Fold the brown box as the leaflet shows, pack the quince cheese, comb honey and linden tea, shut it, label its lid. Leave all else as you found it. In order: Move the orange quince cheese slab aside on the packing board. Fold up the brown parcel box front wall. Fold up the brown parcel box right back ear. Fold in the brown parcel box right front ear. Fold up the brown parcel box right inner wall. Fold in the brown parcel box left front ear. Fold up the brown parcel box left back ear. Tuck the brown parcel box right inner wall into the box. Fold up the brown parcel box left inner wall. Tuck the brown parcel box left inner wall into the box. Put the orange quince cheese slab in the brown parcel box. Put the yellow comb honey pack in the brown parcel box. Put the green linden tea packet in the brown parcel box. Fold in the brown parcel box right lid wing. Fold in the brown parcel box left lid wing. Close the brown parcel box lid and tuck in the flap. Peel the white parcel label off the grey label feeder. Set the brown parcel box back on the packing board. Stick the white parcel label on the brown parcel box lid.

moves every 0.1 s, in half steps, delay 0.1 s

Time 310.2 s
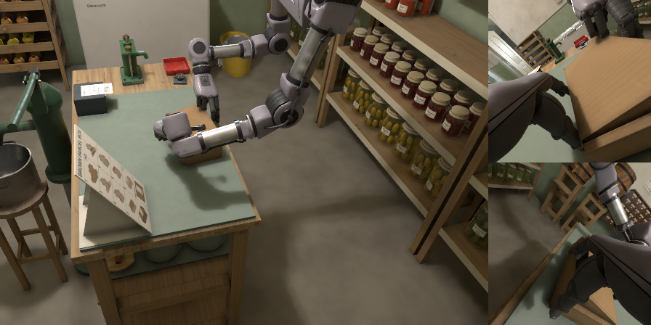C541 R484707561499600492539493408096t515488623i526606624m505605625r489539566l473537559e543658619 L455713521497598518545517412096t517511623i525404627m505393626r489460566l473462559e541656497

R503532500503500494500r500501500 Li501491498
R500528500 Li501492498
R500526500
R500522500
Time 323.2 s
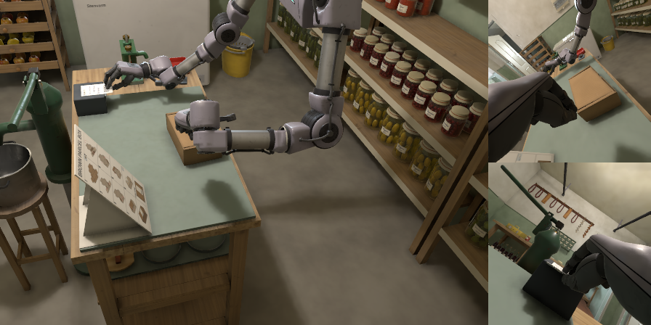C541 R385704592429561464446420472001t515539624i521554626m505555625r489540559l473538554e494649612 L477684494497598518545517412000t515459624i521449626m505451625r489460562l473461556e564652470

R507492501
R517478506r500501499l500501498
R537462512
R552446516t502509497m500497499r500501499l500501499
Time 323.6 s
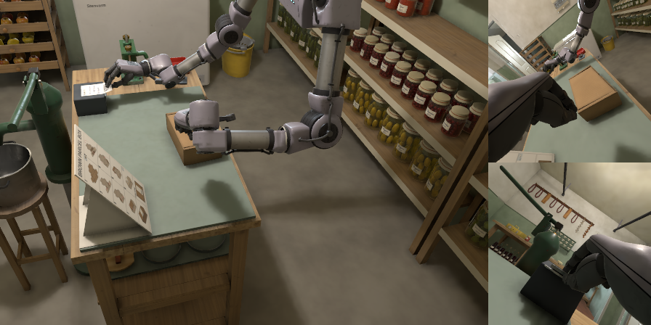C541 R386702592429561464446421472000t514541623i521552625m505552624r488541557l473539552e499651614 L477684494496598518545517412000t515459624i521449626m505451625r489460562l473461556e564652470

R549432513
R542420512
R535418510
R527426507
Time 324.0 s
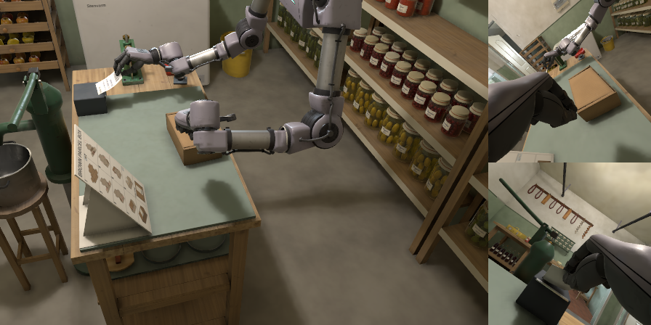C541 R396689595430562464445421472000t514541623i521551625m505552625r488542556l472540551e518656623 L478684494497598518545517412000t515459624i521449626m505451625r489460562l473461556e564652470

R514458503
R503486500
hold
hold
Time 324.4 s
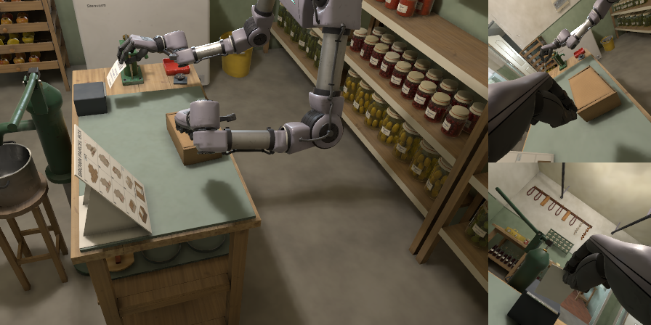C541 R400679596430562464445421472000t514541623i521551625m505552625r488542556l472540551e524656628 L478684494497598518545517412000t515459624i521449626m505451625r489460562l473461556e564652470

hold
hold
hold
hold
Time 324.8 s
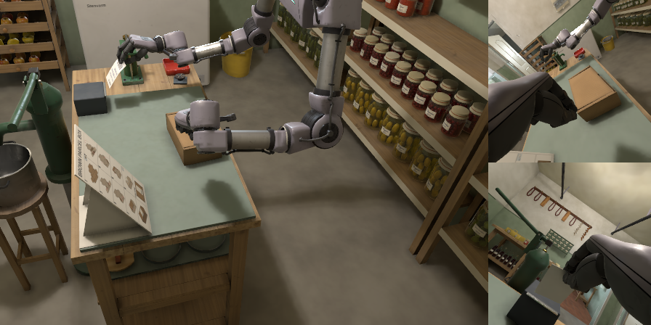C541 R400679596430561464446421472000t514541623i521551625m505552625r488542556l472540551e523656628 L478684494497598518545517412000t515459625i521449626m505451625r489460562l473461556e564652470

hold
hold
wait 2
Rt502508497i499491496r500501500
hold
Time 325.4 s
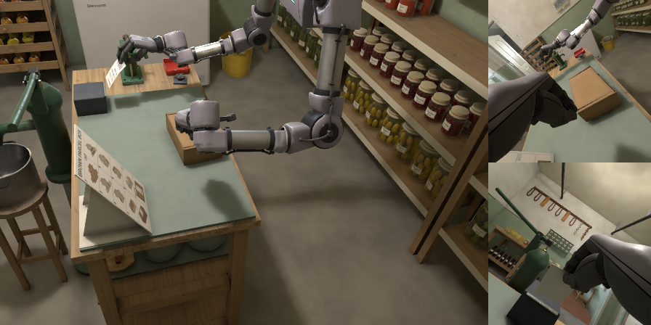C541 R400679596430561464446421472000t514541623i521551625m505552625r488542556l472540551e523656628 L478684494497598518545517412000t515459624i521449626m505451625r489460562l473461556e564652470

hold
hold
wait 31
B500503496
B500512485
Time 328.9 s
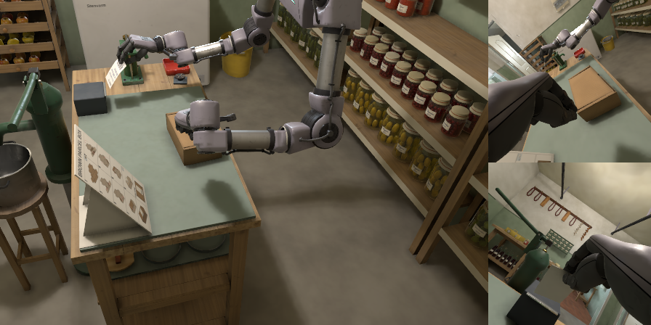C541 R400679596430561464446421472000t514540623i521550625m505552625r488543556l472540551e523656628 L478684494497598518545517412000t515459624i521449626m505451625r489460562l473461556e564652470

B499525469
B499537453
B500547440
B501553433
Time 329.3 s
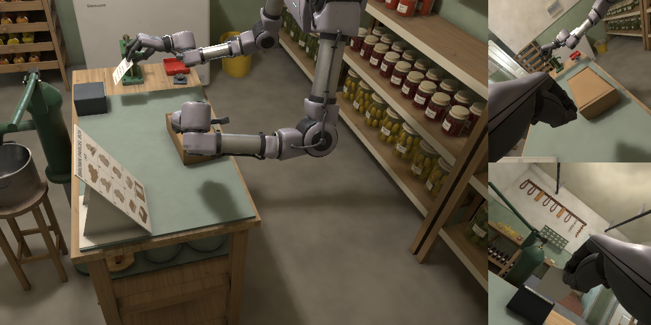C541 R408679601427561471443421478000t514540623i521550625m505552625r488543556l472540551e532656622 L474684492499598518535517408000t515459624i521449626m505451625r489460562l473461556e559652461

B501557428
B501556429
B501552434
B501545442
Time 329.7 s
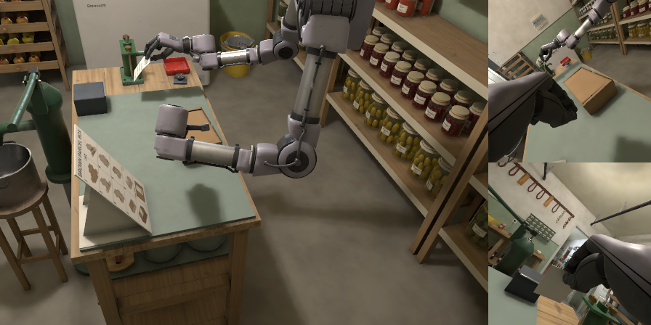C541 R424679608422561487439421490000t514540623i521550625m505552625r488543556l472540551e549656604 L467684488502598518516517403000t515459624i521449626m505451625r489460562l473461556e544652441

B500535455
B500522471
R500500503 B499509488
B495505490
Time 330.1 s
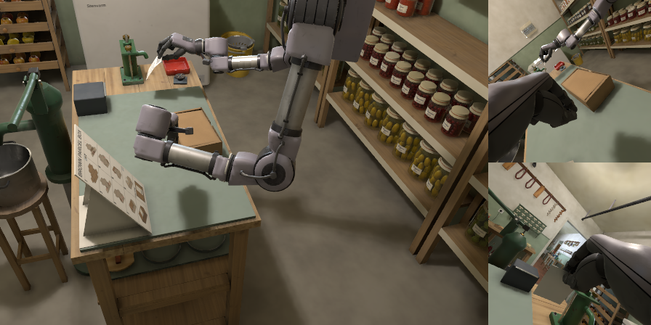C541 R434679611421561496439421497000t514540623i521550625m505552625r488543556l472540551e559656590 L462684486504598517504517402000t515459624i521449626m505451625r489460562l473461556e531652429

B486510478
B476519461
B467528446
B461534436
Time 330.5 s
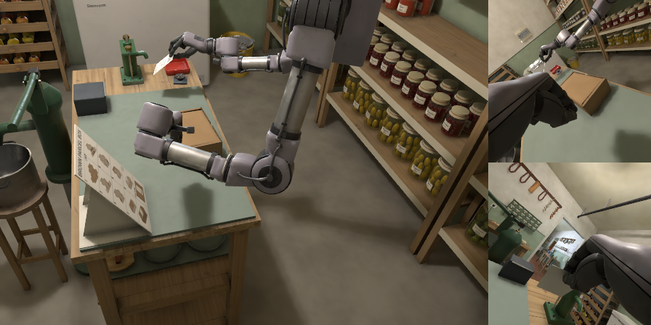C541 R447679615421561502439421502000t514540623i521550625m505552625r488543556l472540551e568656585 L466684488506598517497517402000t515459625i521449626m505451625r489460562l473461556e530652426

B458537429
B458537429
B459536432
B463533439
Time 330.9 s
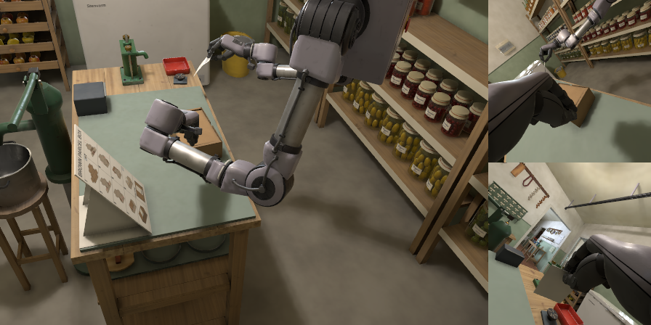C541 R485679618423561518440421514000t514540623i521550625m505552625r488543556l472540551e596656565 L477684490509598516477517404000t515459624i521449626m505451625r489460562l473461556e527652416

B471526451
B480517465
B491507482
hold
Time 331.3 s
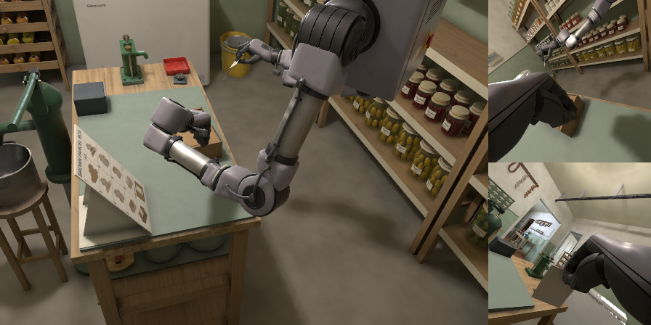C541 R509679615426561528443421522000t514540623i521550625m505552625r488543556l472540551e614656545 L484684489511598514464517408000t515459624i521449626m505451625r489460562l473461556e524652409

hold
hold
hold
hold
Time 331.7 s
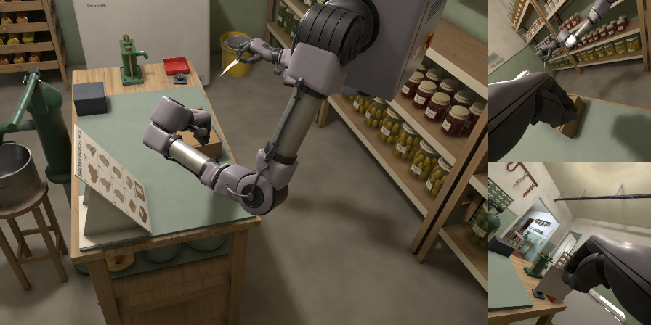C541 R509679616426561529443421522000t514540623i521550625m505552625r488543556l472540551e615656545 L484684490511598514464517408000t515459624i521449626m505451625r489460562l473461556e523652409

hold
hold
hold
hold
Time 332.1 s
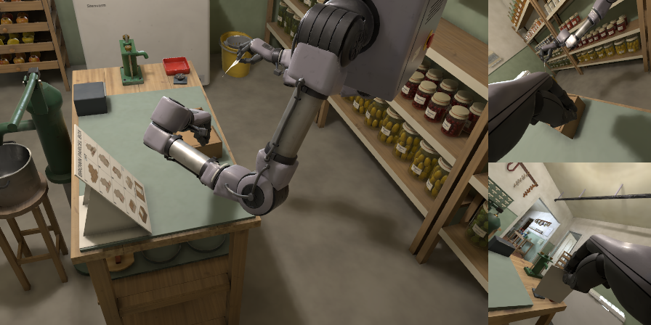C541 R509679616426561529443421522000t514540623i521550625m505552625r488543556l472540551e615656544 L484684490511598514464517408000t515459624i521449626m505451625r489460562l473461556e523652409

hold
hold
hold
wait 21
R479500462497488500500 L478512535503486500500
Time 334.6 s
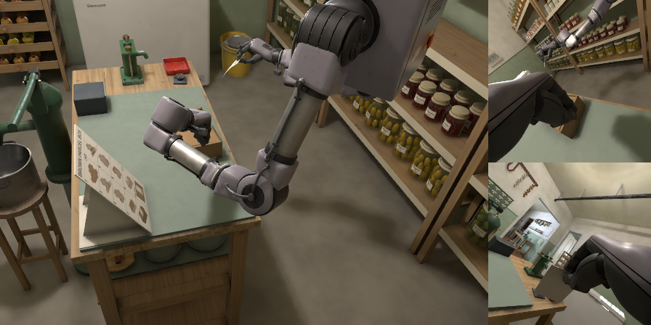C541 R509679616426561529443421522000t514540623i521550625m505552625r488543556l472540551e615656544 L484684490511598514464517408000t515459624i521449626m505451625r489460562l473461556e523652409

R457498422494476500500 L457524567506472503500
R446496405494470500500 L447530586507466504500
R446496405494468500500 L445530584507466504500
R447500403494466500500 L447530586507464504500
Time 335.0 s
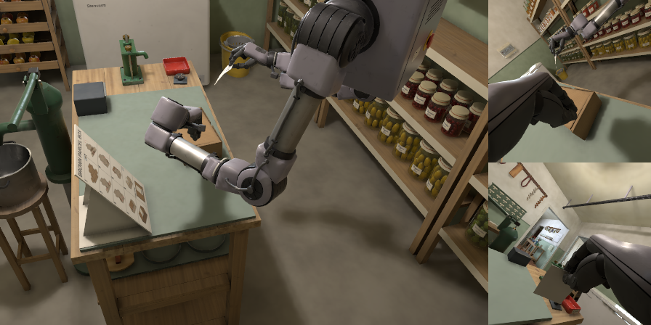C541 R500679600423562515440422515000t514540623i521550625m505552625r488543556l472540551e612657541 L476689503507598520481520404000t515459624i521449626m505451625r489460562l473461556e524654418

R447498403494466500500 L450528580507466504500
R446498402493468501500 L470518552506478503500
R446498402493468501500 L487506521
R446498402494468500500
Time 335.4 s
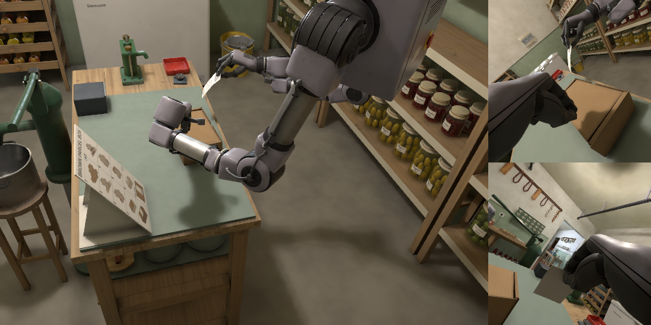C541 R490678579422562495438422504000t514540623i521550625m505552625r488543556l472540551e605658537 L467694517501597524499524403000t515459624i521449626m505451625r489460562l473461556e523655430

R446498405494468500500
R446498405494468500500
R446498402493466499500
R445498403493468499500
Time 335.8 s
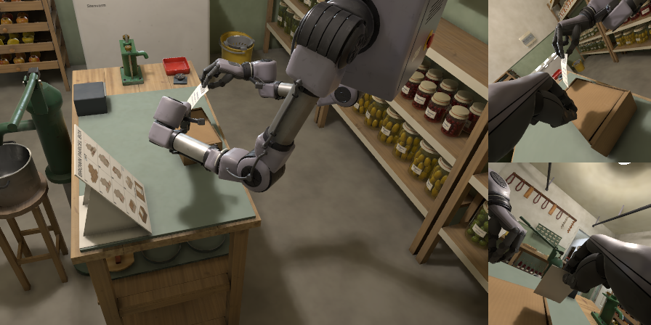C541 R479678558425562476438422493000t514540623i521550625m505552625r488543556l472540551e595657532 L467694516500597524499524403000t515459624i521449626m505451625r489460562l473461556e523655430

R447496409494470500500
R467496440496480501500
R489498477
hold
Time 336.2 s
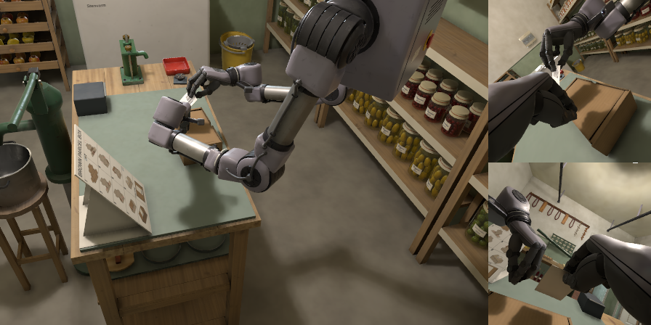C541 R470678542431561461439422485000t514540623i521550625m505552625r488543556l472540551e584655528 L467694516500597524499524403000t515459624i521449626m505451625r489460562l473461556e523655430

hold
hold
hold
hold
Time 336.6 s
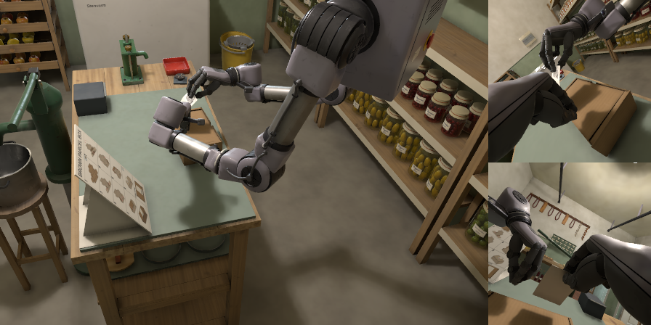C541 R471678542431561461439422485000t514540623i521550625m505552625r488543556l472540551e584655528 L467694516500597524499524403000t515459624i521449626m505451625r489460562l473461556e523655430

hold
hold
hold
hold
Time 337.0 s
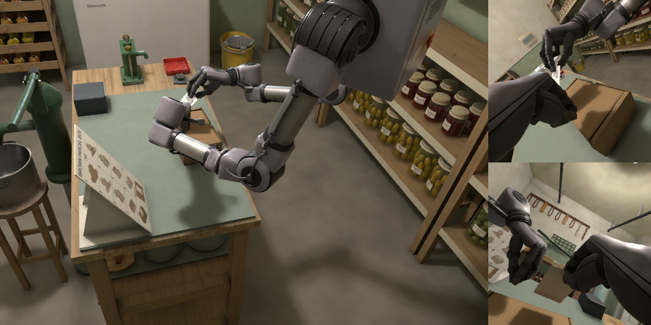C541 R471678542431561461439422485000t514540623i521550625m505552625r488543556l472540551e584655528 L467694516500597524499524403000t515459624i521449626m505451625r489460562l473461556e523655430

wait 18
R500510500
R500520503500498500500
R500524503
R500524503 L500500500
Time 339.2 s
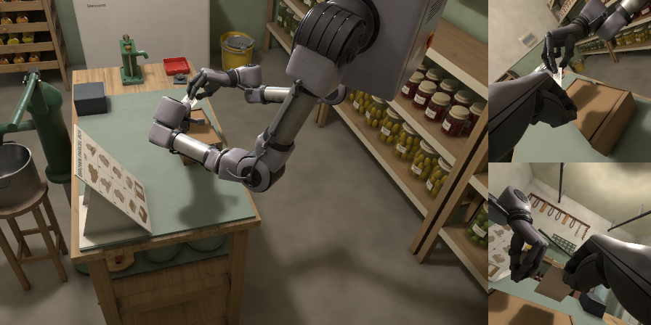C541 R471680542431561460439422485000t514540623i521550625m505552625r488543556l472540551e583655529 L467694516500597524499524403000t515459624i521449626m505451625r489460562l473461556e523655430

R501526501
R503528500
R511530506
R521530510
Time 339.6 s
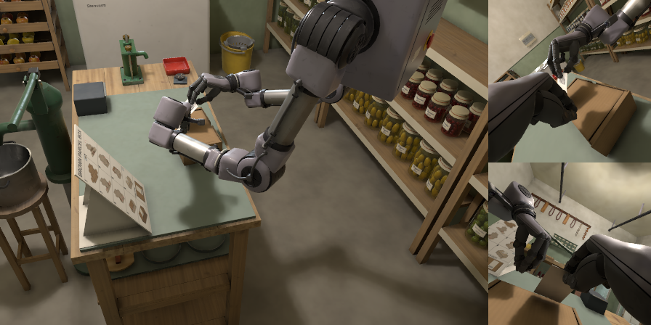C541 R471685543431561460440422485000t514540623i521550625m505552625r488543556l472540551e582654530 L467694516500597524499524403000t515459624i521449626m505451625r489460562l473461556e523655430

R527532513
R527534510 L499502507
R523536509 L485510539500498500500
R520536509 L472518575
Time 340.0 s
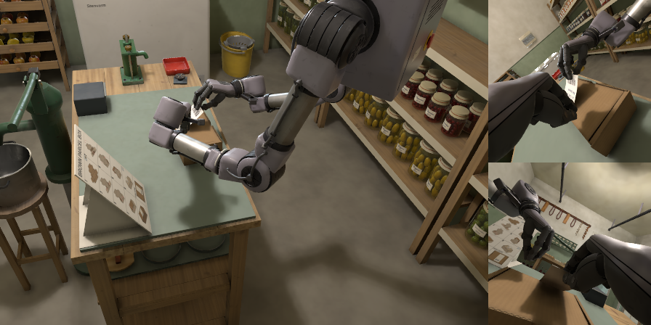C541 R476692545431561460440422485000t514540623i521550625m505552625r488543556l472540551e584655532 L467694517500597524499524403000t515459624i521449626m505451625r489460562l473461556e523655431

R515536510 L466524592
R513536507 L469526583
R507526501 L480532551
L491534523
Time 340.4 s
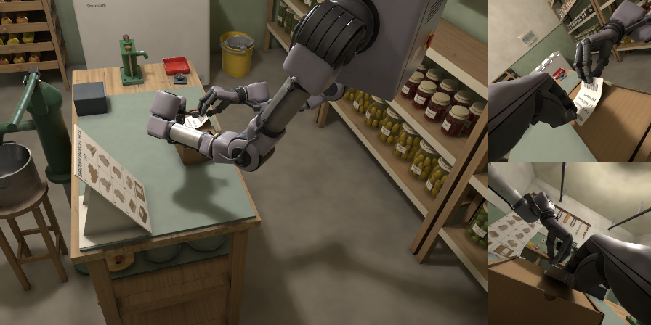C541 R479700547431561460440422485000t514540623i521550625m505552625r488543556l472540551e584654534 L461699533501597524500524403000t515459624i521449626m505451625r489460562l473461556e516652446

L500524503
L500508500
Lt501494498i500504498m500502499
Lt502487495i499507497m500505497r500499499l500500499
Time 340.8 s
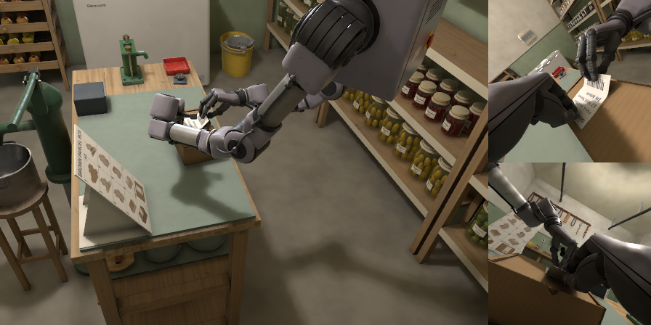C541 R480701547431561460440422485000t514540623i521550625m505552625r488543556l472540551e583654535 L459703536500597524500524403000t515459624i521449626m505451625r489460562l473461556e515650450

Lt502481492i499510495m500508495r500499498l500500498
L501502499t501489496i499506498m500504498r500500497
L500504500t501498499i500502499m500500501r500499497l500499498
Lt501499499l500499498
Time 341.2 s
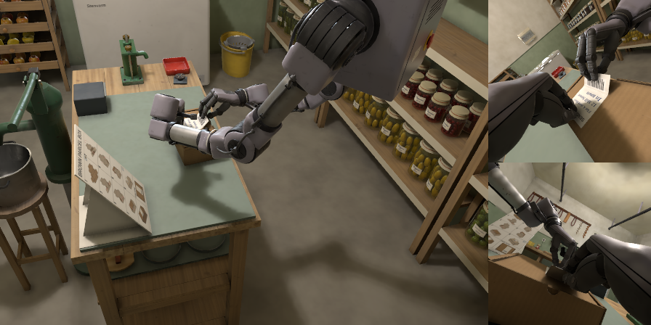C541 R480701547431561460439422485000t514540623i521550625m505552625r488543556l472540551e583654535 L459703536500597524500524403000t515457624i521449625m505452624r488459560l473461554e515650450

L500506500t501496498i500504498m500502499r500499500l500500499
L503508500t501488495i499508497m500506496r500500501
L513508504t502483493i499511496m500508495r500500499
L524506510i499510496l500499499
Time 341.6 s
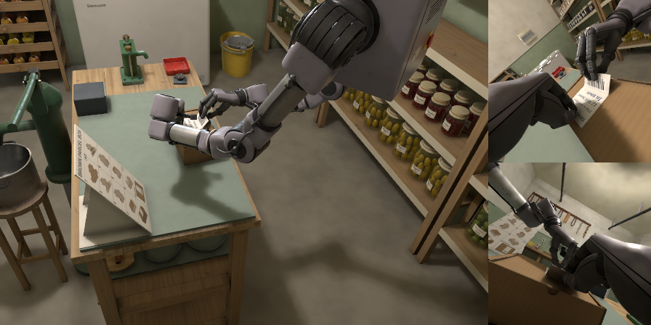C541 R479701547431561460440422485000t514540623i521550625m505552625r488543556l472540551e583654535 L459703536500597524500524403000t515457623i521448625m505451624r488458559l472461553e515650450

L531506515t502485493r500499498
L528506514t501493497i500506498m500503499r500499498l500499498
L518508507t500502500i500501500m500499501r500499498l500499498
Lr500501500l500501500
